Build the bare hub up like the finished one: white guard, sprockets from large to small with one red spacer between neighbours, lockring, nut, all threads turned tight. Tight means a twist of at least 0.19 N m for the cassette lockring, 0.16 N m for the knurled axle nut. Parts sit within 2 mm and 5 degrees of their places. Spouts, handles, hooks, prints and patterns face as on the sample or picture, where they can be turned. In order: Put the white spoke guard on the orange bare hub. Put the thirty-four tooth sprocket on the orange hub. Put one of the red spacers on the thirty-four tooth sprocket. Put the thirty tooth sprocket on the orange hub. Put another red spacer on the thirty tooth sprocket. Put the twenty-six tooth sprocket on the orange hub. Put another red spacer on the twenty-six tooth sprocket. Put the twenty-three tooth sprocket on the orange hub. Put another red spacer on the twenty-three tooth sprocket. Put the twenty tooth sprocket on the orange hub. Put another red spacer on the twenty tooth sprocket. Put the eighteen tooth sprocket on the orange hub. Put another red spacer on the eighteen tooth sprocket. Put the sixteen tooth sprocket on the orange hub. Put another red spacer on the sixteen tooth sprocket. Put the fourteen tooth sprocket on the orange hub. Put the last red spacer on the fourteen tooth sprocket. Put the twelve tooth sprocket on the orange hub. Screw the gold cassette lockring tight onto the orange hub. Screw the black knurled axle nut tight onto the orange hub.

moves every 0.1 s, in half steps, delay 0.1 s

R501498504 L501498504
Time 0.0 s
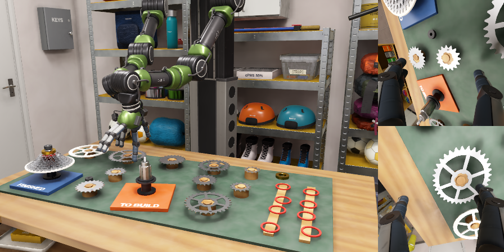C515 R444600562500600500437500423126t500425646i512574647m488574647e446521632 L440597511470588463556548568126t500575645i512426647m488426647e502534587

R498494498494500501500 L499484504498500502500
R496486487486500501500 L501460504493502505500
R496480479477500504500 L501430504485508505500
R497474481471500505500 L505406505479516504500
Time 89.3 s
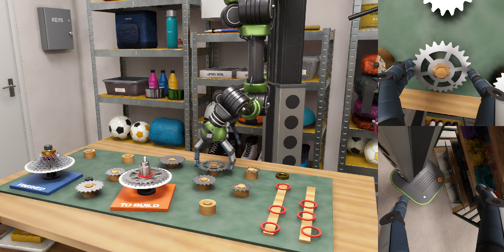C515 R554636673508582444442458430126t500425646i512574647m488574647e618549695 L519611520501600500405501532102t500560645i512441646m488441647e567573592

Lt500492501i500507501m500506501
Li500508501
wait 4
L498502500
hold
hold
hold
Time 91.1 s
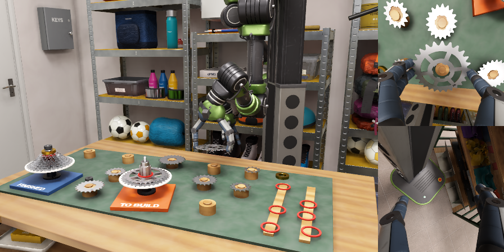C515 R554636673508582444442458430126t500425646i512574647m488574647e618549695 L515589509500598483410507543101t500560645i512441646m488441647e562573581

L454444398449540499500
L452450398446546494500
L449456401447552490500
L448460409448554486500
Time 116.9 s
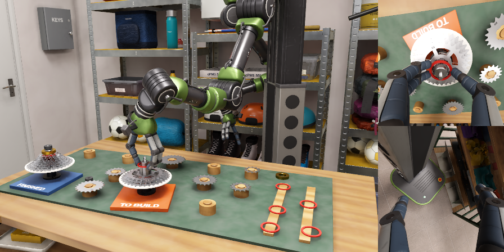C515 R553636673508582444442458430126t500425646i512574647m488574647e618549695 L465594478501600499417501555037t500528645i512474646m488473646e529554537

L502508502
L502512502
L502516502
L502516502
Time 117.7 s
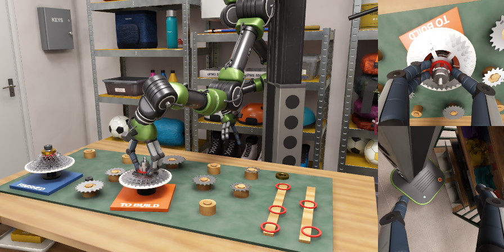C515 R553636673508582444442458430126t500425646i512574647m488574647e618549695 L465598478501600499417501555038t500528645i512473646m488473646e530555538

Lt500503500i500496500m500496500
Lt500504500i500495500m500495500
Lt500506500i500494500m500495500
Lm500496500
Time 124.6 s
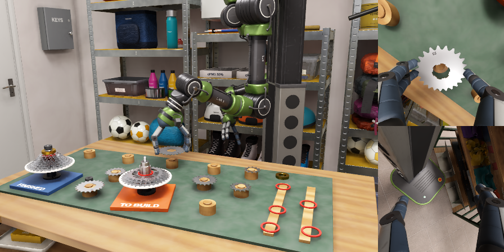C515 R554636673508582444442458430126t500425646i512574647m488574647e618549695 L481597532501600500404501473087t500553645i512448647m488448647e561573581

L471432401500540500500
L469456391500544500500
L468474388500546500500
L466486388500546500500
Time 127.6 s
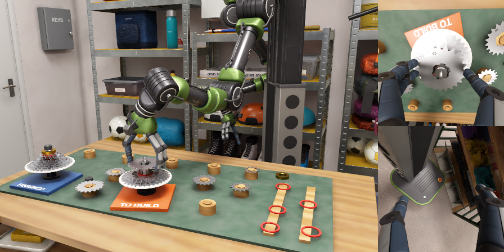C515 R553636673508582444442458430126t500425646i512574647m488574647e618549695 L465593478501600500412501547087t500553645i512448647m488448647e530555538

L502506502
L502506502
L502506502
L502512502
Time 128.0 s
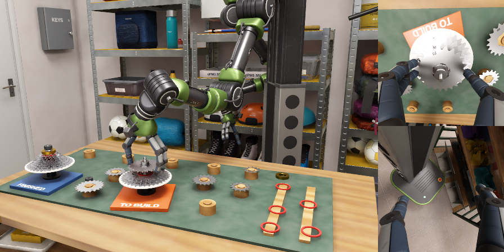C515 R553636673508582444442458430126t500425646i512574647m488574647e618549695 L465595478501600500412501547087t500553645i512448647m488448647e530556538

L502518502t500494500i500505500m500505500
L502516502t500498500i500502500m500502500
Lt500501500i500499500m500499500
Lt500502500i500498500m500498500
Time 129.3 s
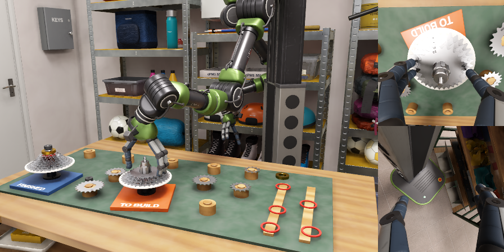C515 R553636673508582444442458430126t500425646i512574647m488574647e618549695 L465593478501600500412501547098t500559645i512443647m488443647e530555538

L552416471500494500500t500495500i500504500m500504500
L580438454500490500500t500487500i500512500m500512500
L596460442500488500500
L605482436500486500500t500487500i500512500m500512500
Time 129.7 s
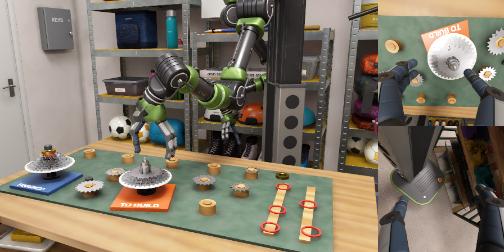C515 R553636673508582444442458430126t500425646i512574647m488574647e618549695 L477582471501600500410501543080t500549645i512452647m488452647e534554534

L608492434500486500500t500488500i500512500m500512500
L608496434500486498500t500498500i500501500m500501500
L608496434500486498500t500496500i500503500m500503500
L608498434500486498500t500497500i500503500m500503500
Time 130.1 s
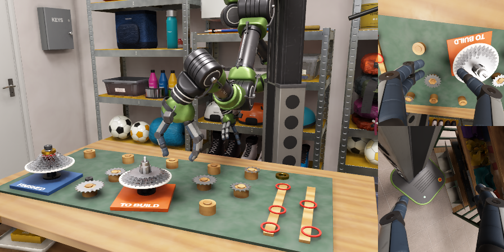C515 R554636673508582444442458430126t500425646i512574647m488574647e618549695 L496581459501600500406501535066t500541645i512459647m488459647e542553528

L608500434500486500500t500495500i500505500m500505500
L608504434498486500500t500496500i500505500m500505500
L608506434498486500500t500498500i500501500m500501500
L606514434498486500500t500495499i500504499m500504499
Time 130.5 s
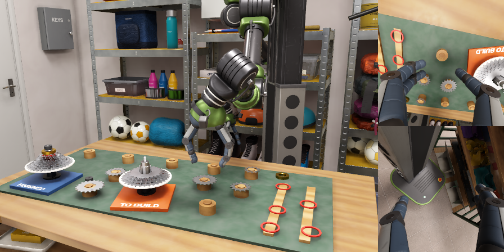C515 R554636673508582444442458430126t500425646i512574647m488574647e618549695 L515582447501600500404501527056t500537645i512463647m488463647e549551523

L605522436500486498500t500498500i500502500m500502500
L601534437500488498500t500495500i500504500m500504500
L596546440498488500500t500502500i500501500m500501500
L587564447498490500500t500502500
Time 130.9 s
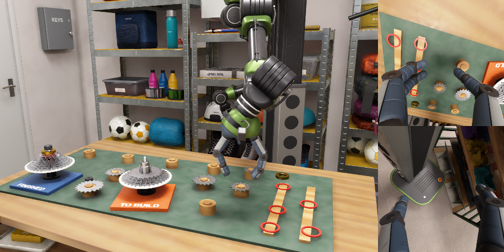C515 R554636673508582444442458430126t500425646i512574647m488574647e618549695 L533587435501600501402501519049t500533645i512466647m488466647e557546516

L575580455498490500500i500499500m500499500
L557594468
L538598479498494500500
L522582490
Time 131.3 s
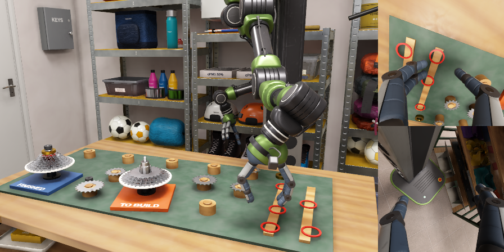C515 R554636673508582444442458430126t500425646i512574647m488574647e618549694 L544603428501600501401501514053t500535645i512466647m488466646e562541512

L509556496
L504528501
hold
hold
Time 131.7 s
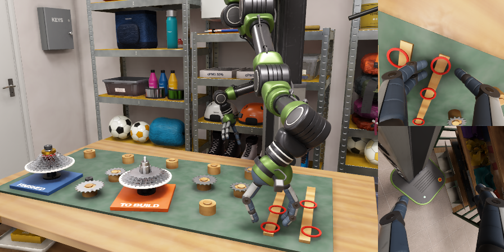C515 R554636673508582444442458430126t500425646i512574647m488574647e618549694 L545611427501600500401501513053t500535645i512466647m488466647e563539510

L500498502
hold
L500500502t500498500i500502500m500502500
L498506502t500497500
L498514502t500498500
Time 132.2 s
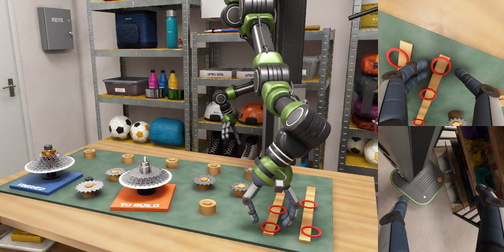C515 R554636673508582444442458430126t500425646i512574647m488574647e618549695 L545611427501600500401501513051t500534645i512467647m488467647e563539510

L498518502t500497500i500502500m500502500
L500518502t500500501i500501500m500501500
L500514502
L500508502t500501500
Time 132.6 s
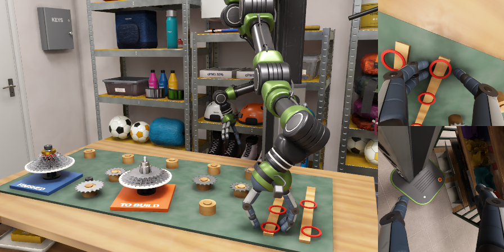C515 R554636673508582444442458430126t500425646i512574647m488574647e618549695 L545615427501600500401501513048t500533646i512468647m488468647e562538509

hold
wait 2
Lt500495500i500505500m500505500
hold
L501498504i500505500m500505500
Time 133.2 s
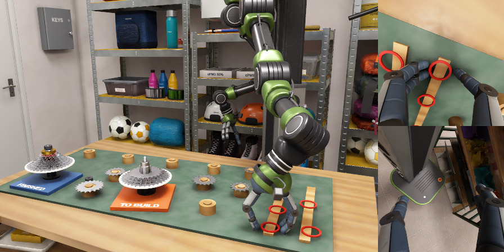C515 R554636673508582444442458430126t500425646i512574647m488574647e618549695 L545615427501600500401501513043t500530645i512471647m488471647e562537509

Lt500495500i500505500m500505500
Lt500495500i500505500m500505500
Lt500498500i500501500m500501500
L500500502t500495499i500503499m500503499
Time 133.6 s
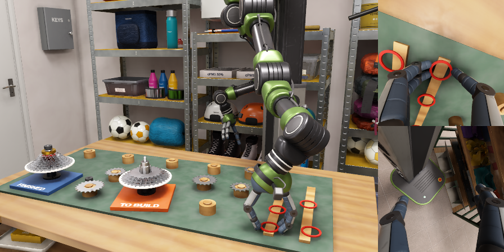C515 R554636673508582444442458430126t500425646i512574647m488574647e618549695 L545615427501600500401501513038t500528646i512474647m488473647e563538509

Lt500495498
Lt500493498i500505499m500506499
Li500504499
Lt500494499
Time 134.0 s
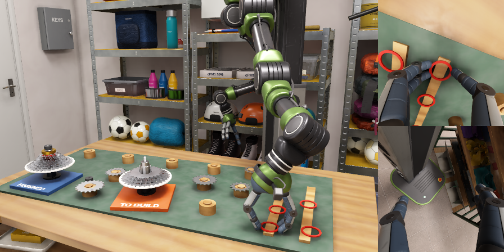C515 R554636673508582444442458430126t500425646i512574647m488574647e618549695 L545615427501600500401501513036t500527645i512474646m488473647e563537509

hold
hold
L500474502
L499446504
L493414507
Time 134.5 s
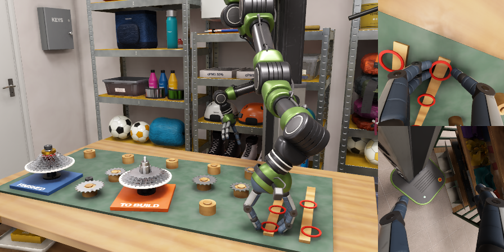C515 R554636673508582444442458430126t500425646i512574647m488574647e618549695 L545613427501600500401501513036t500527645i512474646m488473647e562539510

L483398515
L465392526
L446396537500498498500
L426412549
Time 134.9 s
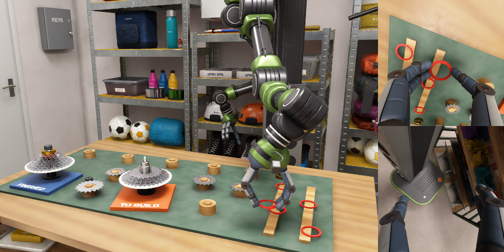C515 R554636673508582444442458430126t500425646i512574647m488574647e618549695 L542596430501600499401501513036t500527645i512474646m488473647e560545515

L415426556
L403446564502498500500
L398458567
L396472570502496500500
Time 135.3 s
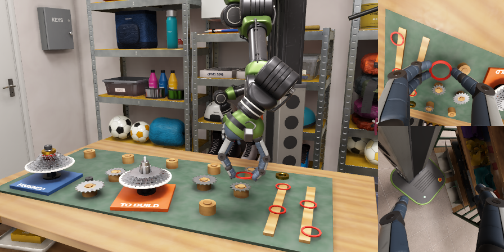C515 R554636673508582444442458430126t500425646i512574647m488574647e618549695 L526584439502600499401502512036t500527645i512474646m488473647e553550521

L396480570
L394488570
L392494570500498502500
L391498572500496502500
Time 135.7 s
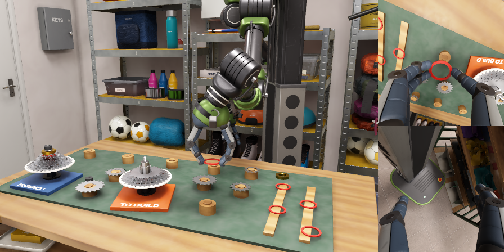C515 R554636673508582444442458430126t500425646i512574647m488574647e618549695 L507581451502600500401502510036t500527645i512474646m488473647e546554528

L393498572
L393498572500496500500
L393498572
L394500570
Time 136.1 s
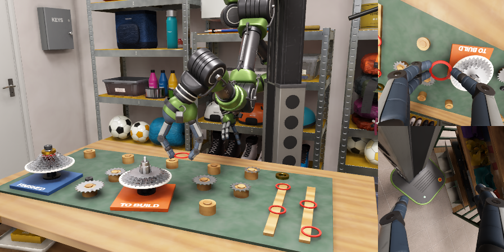C515 R554636673508582444442458430126t500425646i512574647m488574647e618549695 L488581463502600500400502508036t500527645i512474646m488473647e538557535

L396504570500498500500
L405520564
L419536556500498502500
L448546537500498502500
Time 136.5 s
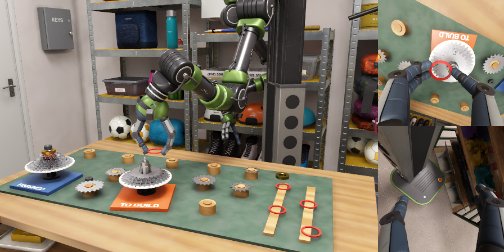C515 R553636673508582444442458430126t500425646i512574647m488574647e618549695 L470583475502600500400502507036t500527645i512474646m488473647e532557540

L476544518
L497528506
hold
hold
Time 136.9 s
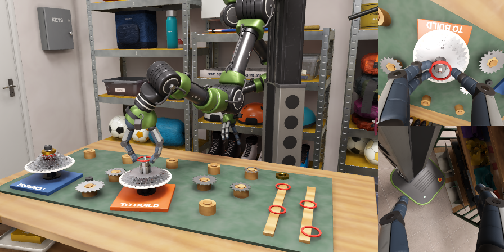C515 R553636673508582444442458430126t500425646i512574647m488574647e618549695 L465590478502600500400502506036t500527645i512474646m488473647e532559543

L502498502
hold
hold
L502504502
L502510502
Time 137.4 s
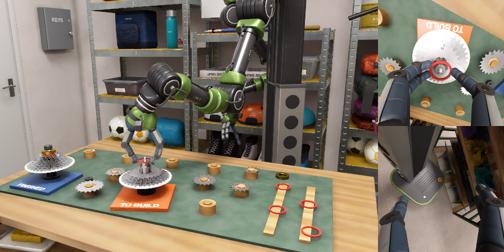C515 R553636673508582444442458430126t500425646i512574647m488574647e618549695 L465590478502600500400502506036t500527645i512474646m488473647e532559543

L502512502
L502510502
L502508502
L502508502
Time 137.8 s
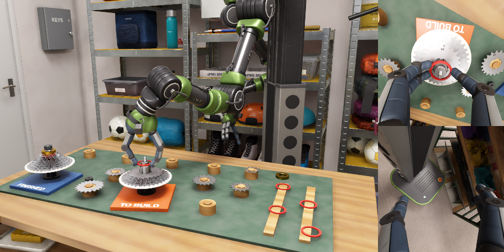C515 R553636673508582444442458430126t500425646i512574647m488574647e618549695 L465593478502600500400502506036t500527645i512474646m488473647e532559543

L502506502
L502506502
L502506502
L502508502
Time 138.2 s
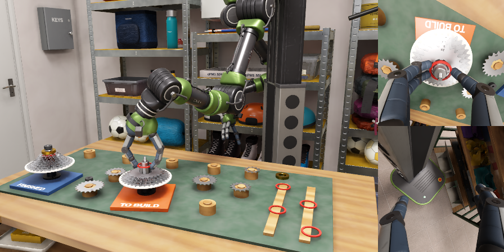C515 R553636673508582444442458430126t500425646i512574647m488574647e618549695 L465594478502600500400502506036t500527645i512474646m488473647e533559543

L502510502
L502514502t500496500i500503500m500505499
Lt500499500i500501500m500502500
Lt500501500i500499500m500499500
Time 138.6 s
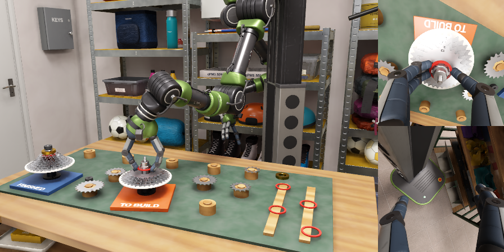C515 R553636673508582444442458430126t500425646i512574647m488574647e618549695 L465597478502600500400502506037t500528646i512474647m488473647e533560544

Lt500502500i500498500m500498500
Lt500503500i500496500m500496500
Lt500504500i500495500m500495500
Lt500508500i500493500m500494500
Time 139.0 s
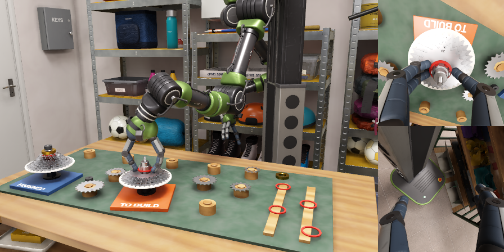C515 R554636673508582444442458430126t500425646i512574647m488574647e618549695 L465597478502600500400502506043t500530646i512471647m488470647e533560544

Lt500508500
Lt500507500
Lt500505500
hold
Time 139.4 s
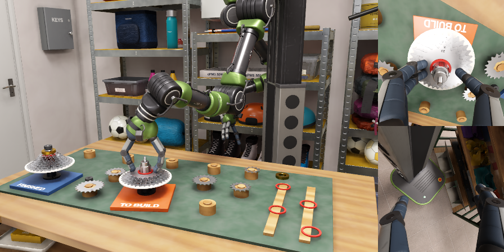C515 R553636673508582444442458430126t500425646i512574647m488574647e618549695 L465597478502600500400502506056t500539645i512466647m488466647e533560544

hold
Lt500500499
Lt500499500
Lt500497500
hold
L500492502t500503500i500494500m500494499
L496466501t500514500i500486500m500486500
L485434503500498500500t500516500i500483500m500483500
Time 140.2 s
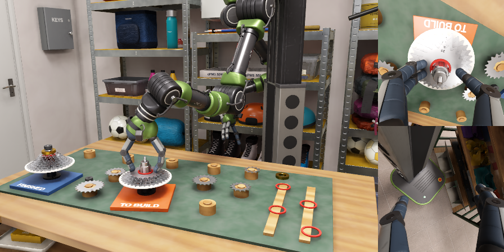C515 R553636673508582444442458430126t500425646i512574647m488574647e618549695 L465595478502600500400502506063t500541645i512461647m488461647e533559544

L456414506500496500500t500512500m500487500
L425414509500494500500t500505500
L394438511500494500500
L378466512500492500500
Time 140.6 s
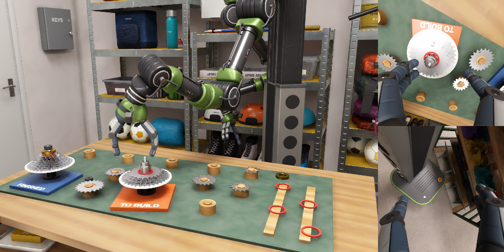C515 R554636673508582444442458430126t500425646i512574647m488574647e618549695 L454582479502600500400502503087t500553645i512449647m488449647e524553539

L372496513500492502500
L376522512500492502500
L394554511500492502500
L415580509500494502500
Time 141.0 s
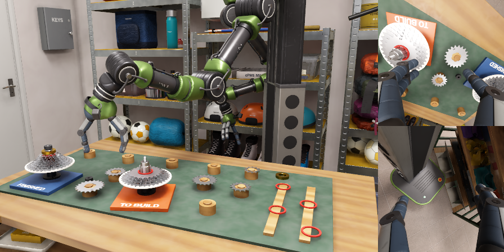C515 R553636673508582444442458430126t500425646i512574647m488574647e618549695 L432584480502600501400502498087t500553646i512448647m488448647e512544537

L442600508
L464608506498496502500
L485592505
L495566503
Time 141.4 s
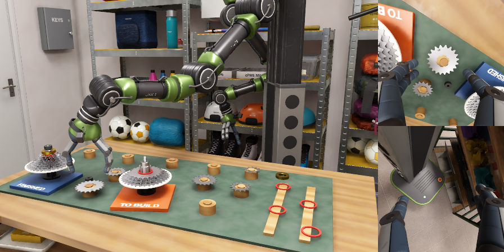C515 R553636673508582444442458430126t500425646i512574647m488574647e618549695 L423602481502600500400502496087t500553646i512448647m488448647e506538536

L502536500
L502514500500500502500
hold
hold
